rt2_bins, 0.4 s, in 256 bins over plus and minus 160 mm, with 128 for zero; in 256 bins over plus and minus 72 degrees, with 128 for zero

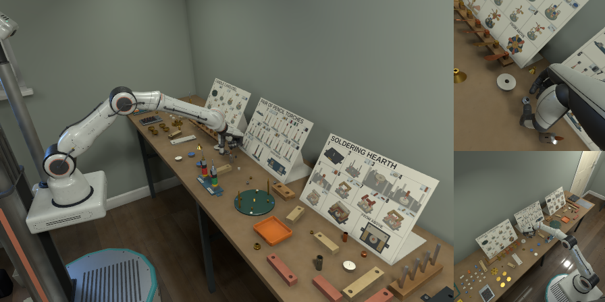R 824 155 11, -3 6 -100, 82 57 1, 18, tips 24 39 155, 24 95 156, 9 62 106, -14 57 94, -30 56 85. Base. Camera 410 -1286 827, 24 85 -48, 95 -30 -7

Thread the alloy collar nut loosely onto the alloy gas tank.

0 128 128 119 128 128 128 222 128 128 128 128 128 128 128 128 128 128 128 128 128 128 128 128 128 128
